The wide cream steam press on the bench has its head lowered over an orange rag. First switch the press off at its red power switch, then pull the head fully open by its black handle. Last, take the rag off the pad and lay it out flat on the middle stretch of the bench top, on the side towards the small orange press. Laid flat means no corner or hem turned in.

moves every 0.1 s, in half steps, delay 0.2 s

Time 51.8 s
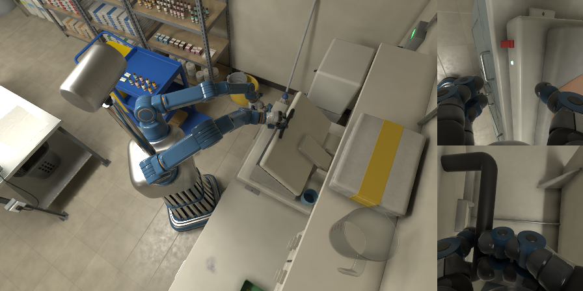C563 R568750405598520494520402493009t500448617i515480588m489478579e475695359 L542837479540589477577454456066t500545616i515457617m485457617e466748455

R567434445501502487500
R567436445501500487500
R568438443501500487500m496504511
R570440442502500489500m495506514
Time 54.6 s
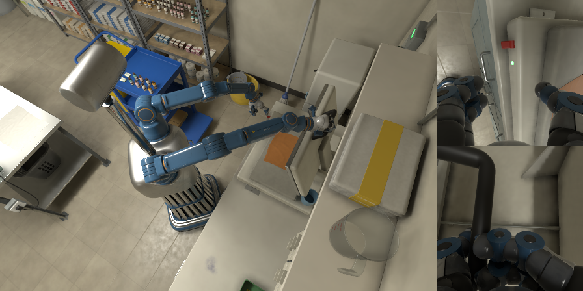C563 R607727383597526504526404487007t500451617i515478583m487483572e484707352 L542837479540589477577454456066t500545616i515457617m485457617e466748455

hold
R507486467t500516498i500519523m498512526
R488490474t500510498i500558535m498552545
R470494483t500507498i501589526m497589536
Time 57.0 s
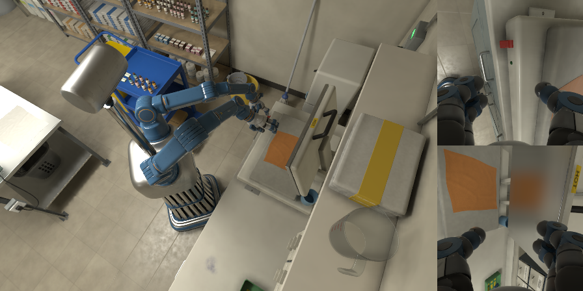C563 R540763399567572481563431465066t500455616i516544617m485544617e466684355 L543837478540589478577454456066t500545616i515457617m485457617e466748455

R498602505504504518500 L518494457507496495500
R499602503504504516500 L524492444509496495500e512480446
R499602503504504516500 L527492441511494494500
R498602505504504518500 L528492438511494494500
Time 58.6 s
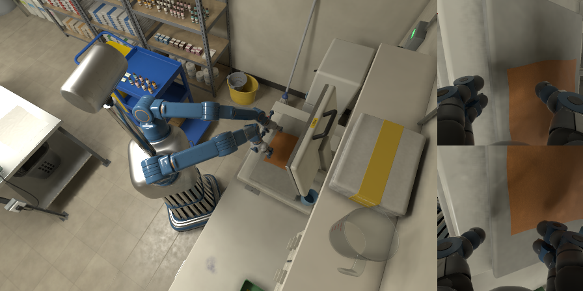C563 R540831402532593481581463454066t500455616i516544617m485544617e488728367 L560833442553585501576453456066t500545616i515457617m485457617e470745421

hold
hold
hold
R499498498
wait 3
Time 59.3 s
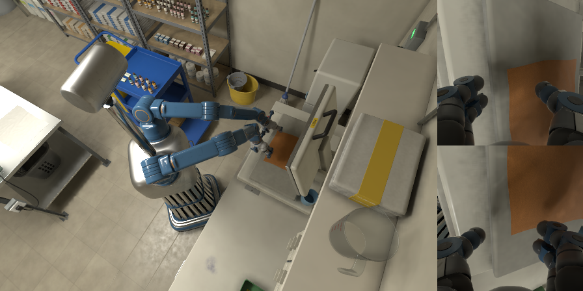C563 R540831402532593481580463454066t500455616i516544617m485544617e488728367 L560833442553585501576453456066t500545616i515457617m485457617e470745421

R502520499 L504520499501498502500
R505540496 L507540495503498503500
R507546495 L505546496504500505500
R507538495 L505536496
R503530497 L503528497
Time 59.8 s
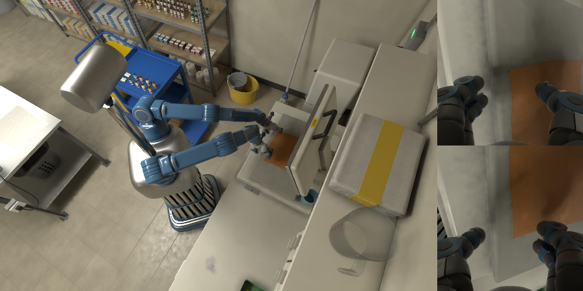C563 R540837402532593481581463454066t500455616i515544617m485544617e489733368 L561838441551586503578455456066t500545616i515457617m485457617e469754422

R501522497 L502522499
R494512502499500498500 L496512501496502501500
R489504506 L489508506492504503500
R485504510499500498500 L488506509491504503500
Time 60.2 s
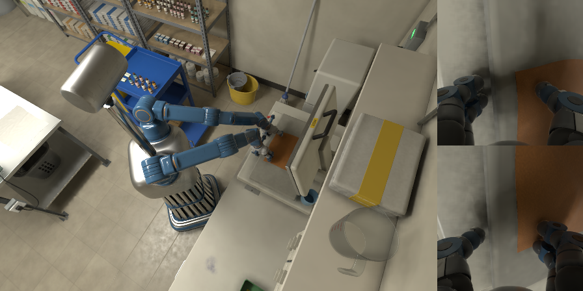C563 R541843401533593481580462454066t500455616i516544617m485544617e489738369 L562844441550586503578456455065t500545616i515457617m486459617e468760425

R483504511499500496500e496496508 L483504513491506505500m499495501
R477502513499500496500i500498500m500498500 L480504514489506506500m499494501
R475502513499500496500m500497500 L479504512488506507500m499493501
R477502513497500497500i499498500 L479504512488508507500m499492501
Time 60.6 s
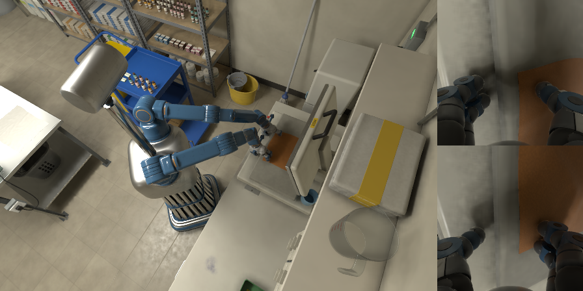C563 R537843403535591480579459454067t500455616i516545617m485545617e488736372 L559844443547588494578455455064t500545616i515457617m485460617e469757428

R477504513497500497500 L480502514488508507500m498492501
R479504512m500497500 L479504512488506507500m499492501
R479502512499500498500i500498500 L481504511489506506500m499492501
R483502511499500498500 L484504508491506505500
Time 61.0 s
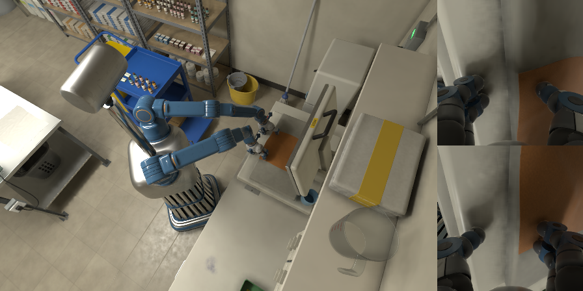C563 R533843406538590478578456455066t500455616i515544617m485544617e487735376 L555844445543589484577455456065t500545616i515457617m484458617e469755434

R486502507499500498500 L488504507493504505500m500492500
L491504503
hold
R500502500t500498500
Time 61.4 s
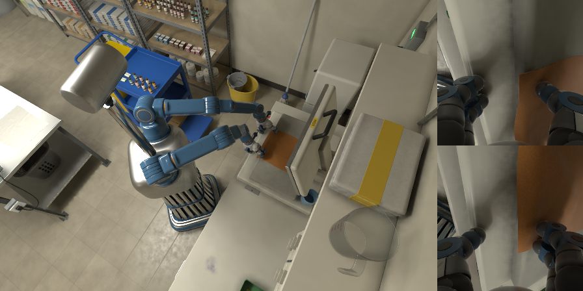C563 R530843408540589477577454455064t500456616i515543617m485544617e486734378 L553844447540589478577455456066t500545616i515457617m484457617e469755437

Rm501498500 L498504501t500499499
hold
R500502500500500500500t500502501i500497500m500496500 L498504501497500499500t500497500i500503500m500499501
R500502500496500495500t500505500i500495500m500495500 L500500500496500495500t500495500i500505500m501504500
R504500499494500489500m500495500 L502498499494500489500m500505500
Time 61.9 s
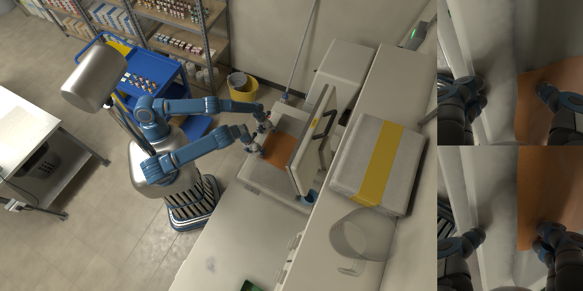C563 R530843408540589477577454455064t500456616i515543617m485543617e485734378 L553844447540589477577454456065t500544615i515457617m484456617e469755437

R505502496491500486500t500505500i500495500m500495500 L505500496493502486500t500495500i500505500m500505500
R507502495490500485500t500505500i500495500m500495500 L505502496490502485500t500495500i500505500m500505500e498496511
R507502495491500482500t500504500i500495500m500495500 L505502496489500483500t500495500i500505500m500505500
R509502495489500483500t500505500i500495500m500495500 L507502495489498481500t500495500i500505500m500505500
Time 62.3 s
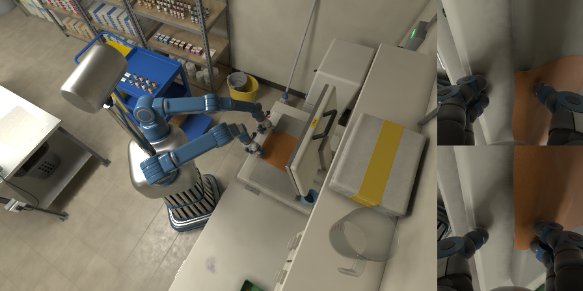C563 R530844407546584473573446458054t500462616i515538618m485539618e483735383 L553844446546585473573447458056t500540616i515461617m485460617e469753439

R508502497489500483500t500504501i500495500m500495500 L507502495489500483500t500495500i500505500m500505500
R508502497489500483500t500504501i500495500m500495500 L507504495489500483500t500495500i500505500m500504500
R508502497489500481500t500504501i500495500m500495500 L507506495489500481500t500496500i500505500m500504500
R507502495488500479500t500505500i500495500m500495500 L508506493488500479500t500496500i500504500m500504500
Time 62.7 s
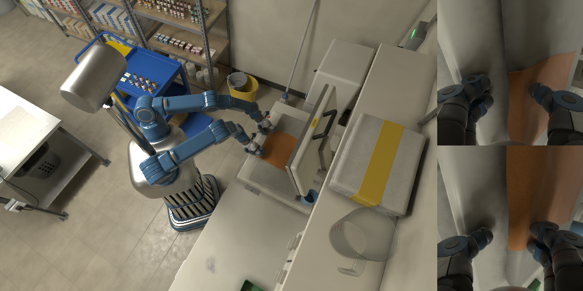C563 R532844407558574467564433463042t500468616i515533618m485533618e480738389 L555844446558574467565433463043t500534616i515468617m485468617e468753444

R507502495487500477500t500505500i500495500m500495500 L508508493487500477500t500496500i500504500m500503500
R508502497488500479500t500505500i500495500m500495500 L507508495485500478500t500496500i500504500m500503501
R506500498491500488500t500505500i500494500m500495500 L503504497491500486500t500496500i500503501m500502501
R503500497497500497500t500505500i500494500m500494500 L503502497t500496500i500503501m500502501
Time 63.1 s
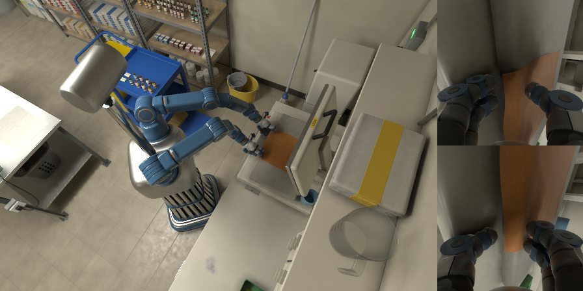C563 R533844406569561461553421469031t500474616i515528618m485528618e476743395 L556844445569561461553421469032t500529616i515475616m485475616e466756451

R503498497501500502500t500505500i500494500m500494500 L505500496501500502500t500496500i500503501m500503501
R502494499503500503500t500505500i500494500m500494500 L503496497501500504500t500496500i500504500m500503501
R498490501504500505500t500505500i500494500m500494500 L499492498503500503500t500496500i500505500m500504501
R498490501504500505500t500505500i500494500m500494500 L498492501504500505500t500496500i500505500m500505500
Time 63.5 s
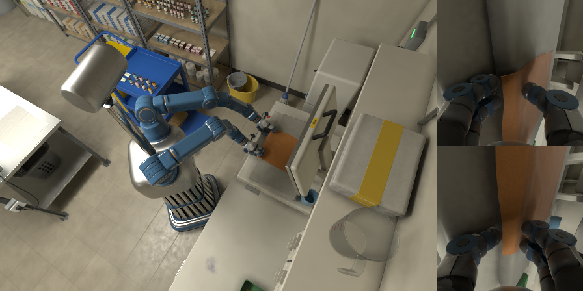C563 R534844405569561460553421470021t500479616i515522618m485523618e477743395 L557844444569561461553421470026t500526616i515477617m485477617e466756451

R498492501502500506500t500505500i500494499m500494499 L498492501504500505500t500495500i500505500m500505500
R497494499502500506500t500505500i500493500m500494499 L498492501502500506500i500505500m500506500
R498492501504500505500t500505500i500493502m500493502 L496494501502500506500t500495500i500506500m500506500
R498492501504500505500t500505500i500493502m500494503 L494494502504500505500t500495500i500507502m500507501
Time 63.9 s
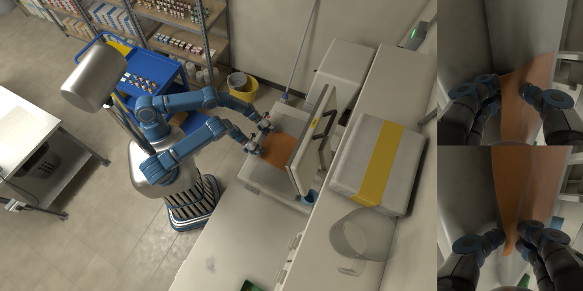C563 R534842406566564462556423468010t500484616i515516618m485517618e478740393 L557842445567564462556423468017t500521616i515482618m485481618e467753449

R498494501502500506500t500505500i500492500m500493501 L494494502504500505500t500495500i500507502m500507502
R498494501501500504500t500506500m500492499 L496494501t500495500i500508500m500508501
Rt500506500 L498496501501500502500t500495500
Rt500506499i500496498m500495498 Lt500495500i500506498m500507498
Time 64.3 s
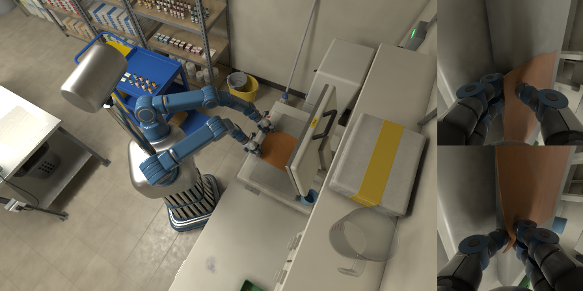C563 R533840406564568463559426466000t500490616i515510620m485511620e478737391 L556841445564568464559426466005t500515616i515488620m485487621e467751448

Rt500505499 Lt500495500
Rt500502499 Lt500495500
Rm499500500 Lt500495500
Rt500503498i500499500m500499499 Lt500494499
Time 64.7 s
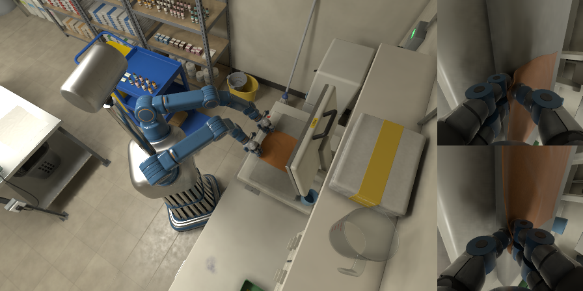C563 R533840406564568463559427466000t500493617i515509620m485510620e478737391 L556841445564568464559427466000t500511616i515493619m485493619e468750448

Rt500506497i500498499m500497499 Lt500494499i500498501
Rt500508495i500495498m500494497 Lt500498499m500498501
Rt500508495 Lt500496497i500501499m500501499
Lt500494496i500505498m500504498
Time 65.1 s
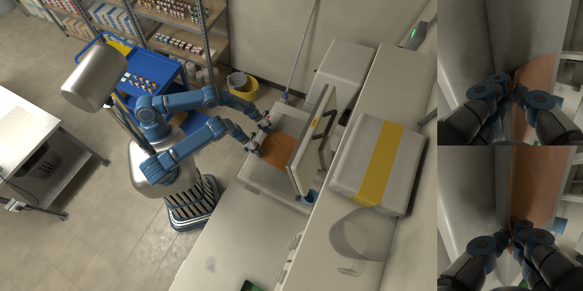C563 R533840406564568463559427466000t500493617i516509620m485510621e478737391 L556841445564568464559427466000t500508617i515491620m484492620e468750448

Lt500492495i500506497m500506497
R499496498501500502500 L500498500
R498478501503500503500 L497478499
R498456501505500507500 L497454499
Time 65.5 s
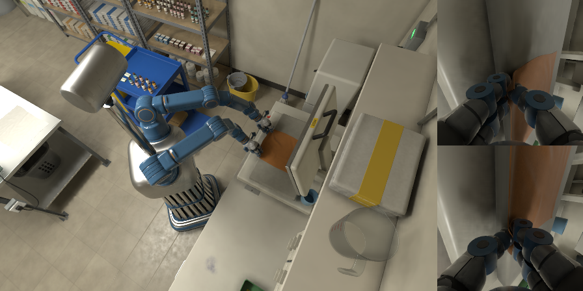C563 R533840406563568463559427466000t500495616i516509620m484510620e479737391 L556841445564568464559427466000t500506616i516492620m484492620e468750448

R497440503505500509500m501494497e507444472 L497438499499500498500
R498436501505500509500 L496436500
R498442501505500507500 L496442500
R498452501503500508500 L497452499499500498500
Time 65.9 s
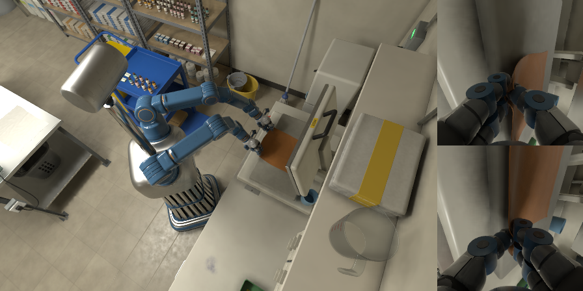C563 R533829406559573466563432464000t500495616i517509620m484510620e480725386 L555829445564567464558426466000t500506616i516492619m484492620e467738449

R499474503 L498472501
R500490500
hold
hold
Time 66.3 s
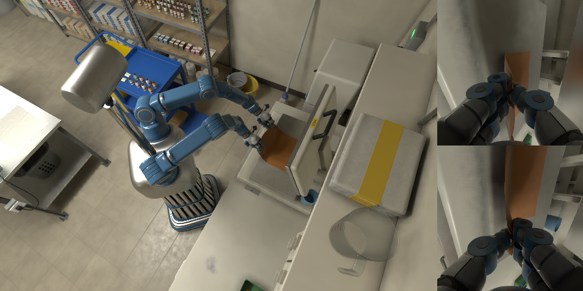C563 R533822407557576467566434463000t500495616i517509620m484510620e479720383 L555823445565567463558426467000t500506616i516492619m484492620e467732449

L499498498
hold
hold
L498500501
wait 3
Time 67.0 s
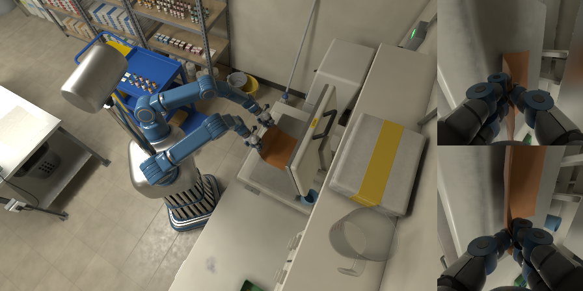C563 R533822407557575467566434463000t500495616i517509620m483510620e479720383 L555823445565567463558426467000t500506616i516492619m484492620e467732449

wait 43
R499496498 L499494498
R500474494504500505500 L500474494
R500448487506500511500 L500448487501500502500e496456482
R498424482509500514500 L498424482e490436474
R496412478510500515500 L497410475501502502500
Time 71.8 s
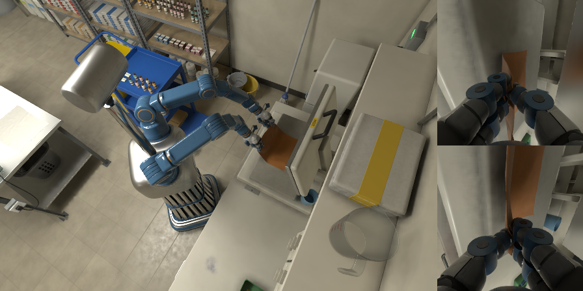C563 R533815405553579470569439461000t500495616i517509620m483510620e479714379 L555815443564567463558426467000t500506616i516492619m483492620e466727447

R497408469511500517500 L495406470501500504500
R496410461511500517500 L494410462501500504500
R493420445508500516500 L493420445
R489432429507500514500 L488434428501504502500
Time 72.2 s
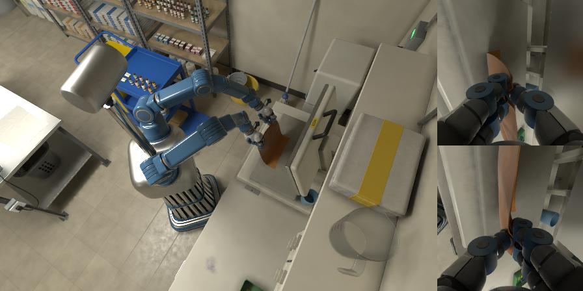C563 R533797399544586475575450457000t500495616i517509620m483510620e477699364 L554798437563569464560427466000t500506616i516492619m483492620e462711441

R485452414506502511500e477456415 L483454414500506500500
R483472402503502508500 L482472404499508498500
R481488396502500506500 L480486399499510498500e488480457
R481496396502500506500 L479496397499510498500e490486457
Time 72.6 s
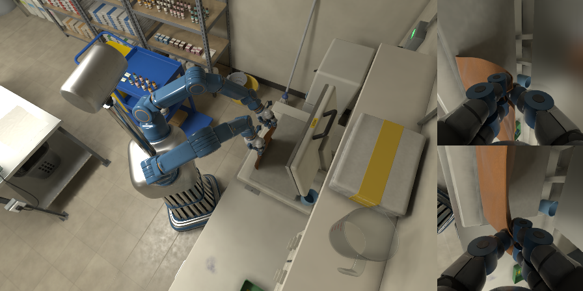C563 R530786381537591479579458455000t500495616i517509620m483510620e472689346 L552787419562569461558427464000t500506616i516492619m483492620e458701433

R481500396502500506500 L478500395497510499500e494492460
R480500394503500503500 L478498395497510499500
R478500395503500503500 L477500398499508498500
R479498397502500506500 L477500398499508498500
